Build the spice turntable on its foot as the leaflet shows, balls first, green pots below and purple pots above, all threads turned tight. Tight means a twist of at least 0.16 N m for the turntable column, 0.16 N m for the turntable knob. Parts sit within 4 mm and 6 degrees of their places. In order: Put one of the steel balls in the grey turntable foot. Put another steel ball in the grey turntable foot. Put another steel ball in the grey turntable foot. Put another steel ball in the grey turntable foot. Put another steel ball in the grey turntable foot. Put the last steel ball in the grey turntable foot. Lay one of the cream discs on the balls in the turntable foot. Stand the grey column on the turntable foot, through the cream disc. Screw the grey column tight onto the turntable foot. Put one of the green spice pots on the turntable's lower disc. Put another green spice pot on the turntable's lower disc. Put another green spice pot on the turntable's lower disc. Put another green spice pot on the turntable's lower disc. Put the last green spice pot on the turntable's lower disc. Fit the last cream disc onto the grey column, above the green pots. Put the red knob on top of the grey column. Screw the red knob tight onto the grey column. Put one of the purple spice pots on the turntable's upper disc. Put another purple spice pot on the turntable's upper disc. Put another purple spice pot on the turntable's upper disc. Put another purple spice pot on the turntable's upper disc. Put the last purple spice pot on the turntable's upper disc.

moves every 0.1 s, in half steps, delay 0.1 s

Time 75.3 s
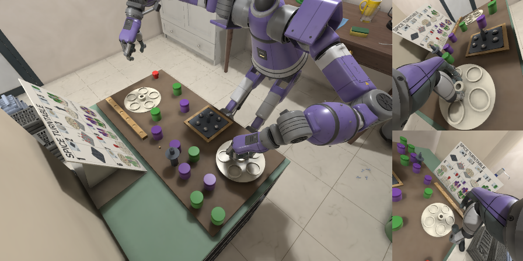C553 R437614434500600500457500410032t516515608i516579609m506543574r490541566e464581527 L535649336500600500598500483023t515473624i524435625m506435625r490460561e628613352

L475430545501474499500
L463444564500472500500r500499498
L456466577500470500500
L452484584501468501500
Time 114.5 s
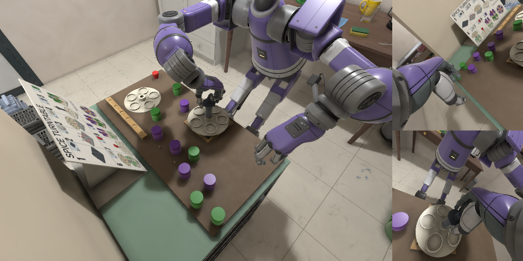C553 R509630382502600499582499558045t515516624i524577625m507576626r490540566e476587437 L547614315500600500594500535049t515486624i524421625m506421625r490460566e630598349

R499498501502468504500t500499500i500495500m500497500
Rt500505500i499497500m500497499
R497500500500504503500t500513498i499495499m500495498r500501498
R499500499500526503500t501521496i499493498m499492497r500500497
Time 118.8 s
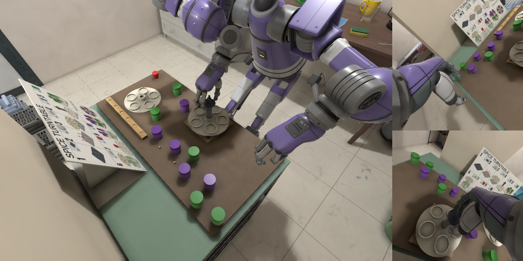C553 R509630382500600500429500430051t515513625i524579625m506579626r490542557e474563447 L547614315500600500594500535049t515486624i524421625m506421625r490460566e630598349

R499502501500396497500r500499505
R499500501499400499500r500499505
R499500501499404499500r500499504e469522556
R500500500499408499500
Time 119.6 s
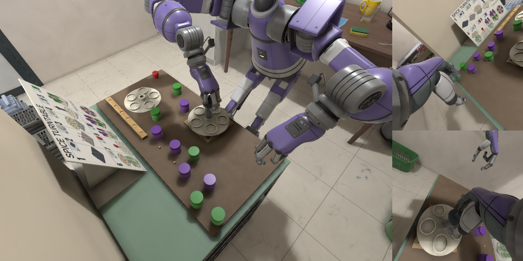C553 R509629382499600501555501417053t515513625i524580625m506581626r490541566e460573467 L547614315500600500594500535049t515486624i524421625m506421625r490460566e630598349

R500502500500404500500
R500500500500400500500
R501500499500396500500
R501502499500396500500e548514416
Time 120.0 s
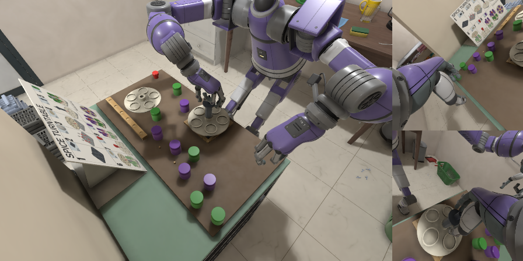C553 R509629382500600500596500472053t515513625i524580625m506581626r490541566e463585457 L547614315500600500594500535049t515486624i524421625m506421625r490460566e630598349

R501502499501398501500
R500500500500398503500t500504500i500496500m500496500
R500502500500396503500t500505500i500495500m500494500e567488425
R500502500500408503500i500495500e561472437
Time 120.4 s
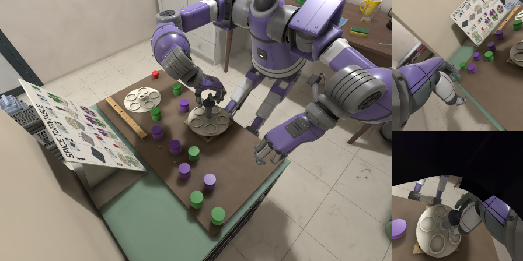C553 R509630382501600499589500545049t515514625i524579625m506579626r490541566e474588440 L547614315500600500594500535049t515486624i524421625m506421625r490460566e630598349

R500500500502440504500t500504500i500495500m500494500
R500498500502470504500t500499500i500495500m500494500
R499500501500492503500i500495500m500500499
R497500500500508503500t499506499i499498500m500498499
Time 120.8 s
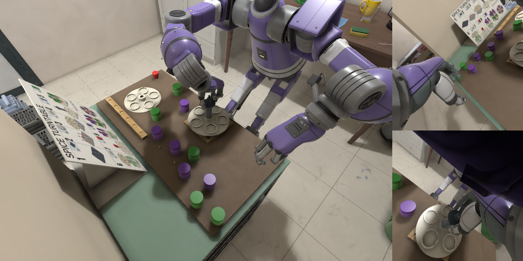C553 R509630382501600500566500575044t516515625i524574625m506573626r490541566e483584431 L547614315500600500594500535049t515486624i524421625m506421625r490460566e630599349

R499500499500528503500t500515498i499497499m500495498r500500498e485492513
R499500499500552500500t501522496i499493498m500491497r500500497
R500500500500580500500t502520496i499492498m500490497
R499500501500604500500i499490498m500489497r500500497
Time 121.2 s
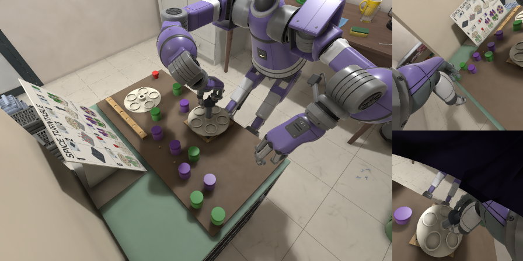C553 R509630382500600500583500555041t515518624i524574625m506574625r490541564e479584434 L547614315500600500594500535049t515486624i524421625m506421625r490460566e630598349

R499500501500614500500r500500497
R499500501499612499500e440490591
R499500501499614499500r500500497
R499500501499610499500
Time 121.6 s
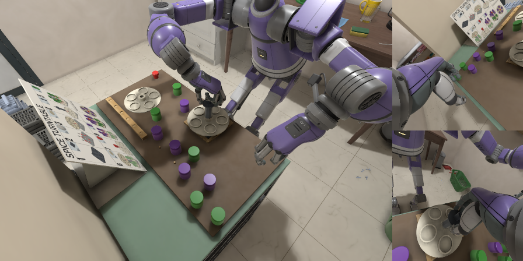C553 R509630382499600500597501477041t515518624i524573625m506574625r490541560e466584451 L547614315500600500594500535049t515486624i524421625m506421625r490460566e630598349

R499500501499600499500e475448565
R499500501500596500500t503519496r500501498
R499500501500588500500
R499500501499580499500
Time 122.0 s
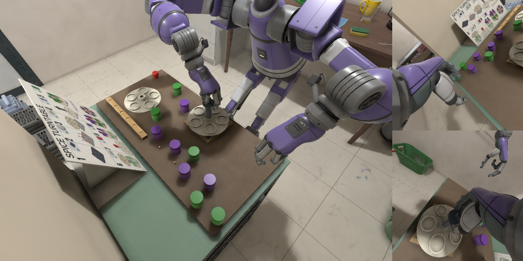C553 R509630382499600501557501418040t515518624i524573625m507574625r490541558e461574465 L547614315500600500594500535049t515486624i524421625m506421625r490460566e630598349

R500500503500578500500r500501499e510464501
R501502501501584501500e502506486
R501502501500592503500e506524464
R500502500499602501500
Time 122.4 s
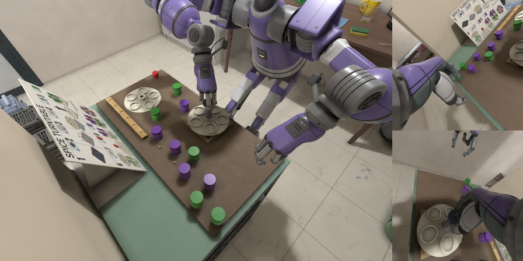C553 R509630382501600501501501400040t515518624i524574625m507574625r490542557e462567465 L547614315500600500594500535049t515486624i524421625m506421625r490460566e630598349

R500500500499608501500e540480428
R501500501500586503500
R501500501500546503500
hold
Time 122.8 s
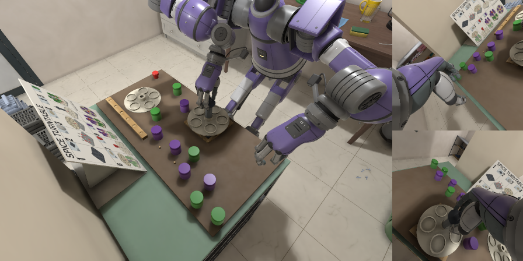C553 R509630382500600500440500420040t516518624i524574625m507574625r490542557e468566453 L547614315500600500594500535049t515486624i524421625m506421625r490460566e630598349

hold
hold
R500500500501524501500t503520496i498489498m499488497r499501499
R499500501501548499500
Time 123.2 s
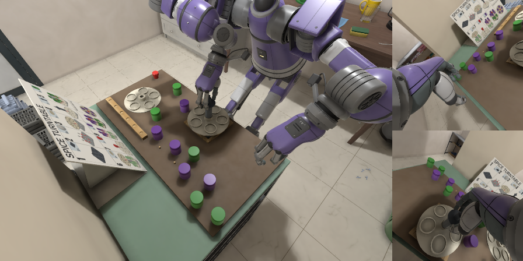C553 R509630382500600500437500422040t516518624i525574625m507574625r490542556e469566452 L547614315500600500594500535049t515486624i524421625m506421625r490460566e630598349

R501500501500558500500e531494458
R501500501500556500500
R501500501501550501500
R501500501501540501500
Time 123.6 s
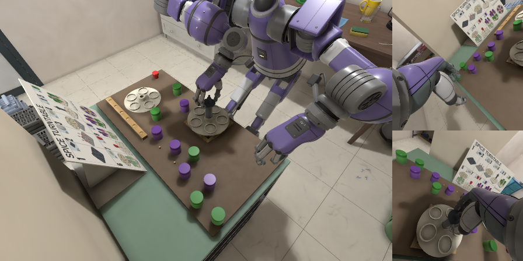C553 R509630382501600500412500453040t515518624i524573625m506574625r489543556e475565444 L547614315500600500594500535049t515486624i524421625m506421625r490460566e630598349

R499500501500530500500e519500479
R499500501500524500500
R500500503500518500500t507520496
R501502501501510499500
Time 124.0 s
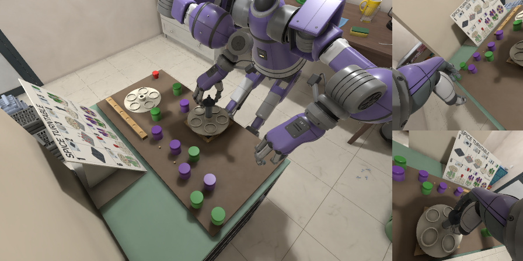C553 R509630382500600500404500472040t513518624i524573625m506574626r489543556e479566439 L547614315500600500594500535049t515486624i524421625m506421625r490460566e630598349

R500502500501506499500
hold
Rt508521496
R500500503
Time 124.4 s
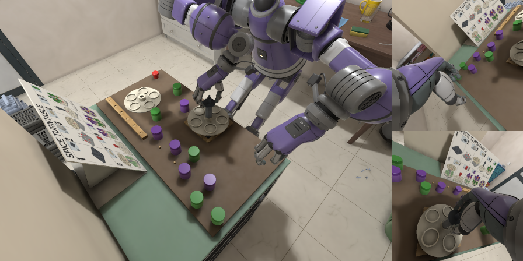C553 R509630382501600500403501475040t513518624i524573625m506574625r489543556e480566438 L547614315500600500594500535049t515486624i524421625m506421625r490460566e630598349

R500500503500502500500
R499500501500508500500
R500500500500512500500
R500500500500514500500
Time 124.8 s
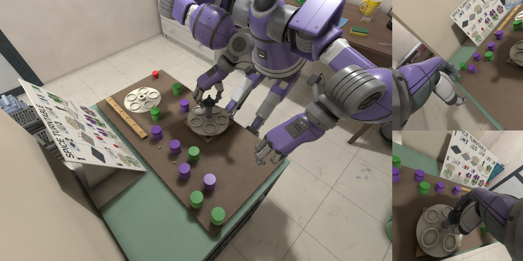C553 R509630382500600500403500478040t514518624i525573625m506574626r489543556e480566438 L547614315500600500594500535049t515486624i524421625m506421625r490460566e630598349

R500500503500512500500
R500500503t510521496
hold
hold
Rt506511498i498495499m500494498 L485512489t500501500i500499500m500499500
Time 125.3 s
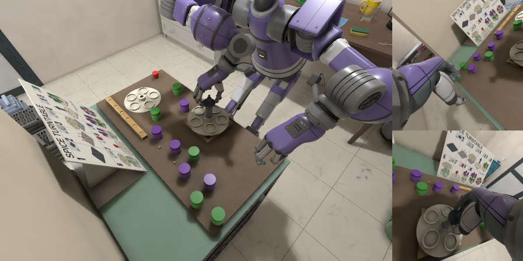C553 R509630382500600500402500483040t513518624i525573625m506574626r489543556e481566437 L547614315500600500594500535049t515486624i524421625m506421625r490460566e630598349

Rt499500500i499500500m500499500 L468526476
Rt500499500i500501500m500501500 L448542462500502500500
R500498500t500498500i500501500m500501500 L437552453
R499478501t501498500i500502500m500502500e506482503 L433556449499504499500
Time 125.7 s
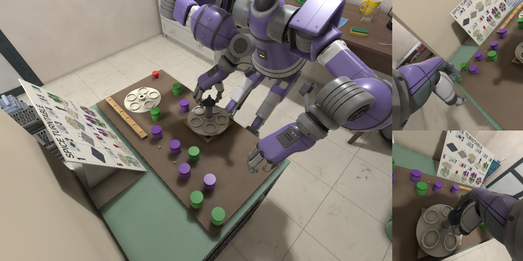C553 R509630382500600500401500483043t512516624i525574625m507575626r489543556e481567437 L541619310500600501594500534051t515486624i524420625m506420625r490460566e623602347

R494452503500500500500t500498500i500502500m500503500e506452517 L429558447
R477434516500490500500t501496500i499506500m500506500r500498504e492440541 L429556447
R457432531500480500500t502499500i499503500m500502500r501497506e469446569 L432556447499502501500
R434450548501472499500r501498507 L437550453497504500500
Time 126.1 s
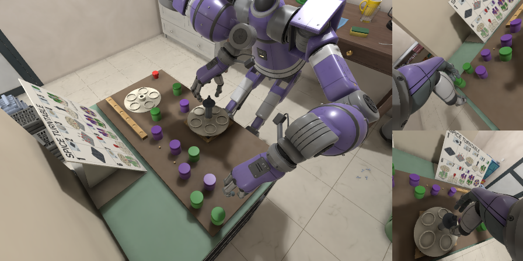C553 R507621383500600500402500481049t513514624i525577625m507579626r489543556e481559441 L526631299501600501595499532051t515486624i524420625m506420625r490460566e605607345

R417472560501468499500r500499506 L443546458
R409490566500466500500t501501500r500500504 L455536466
R412496565500464500500r500500503e440520632 L468526476
R412500565500462500500e451528640 L484514485499500501500
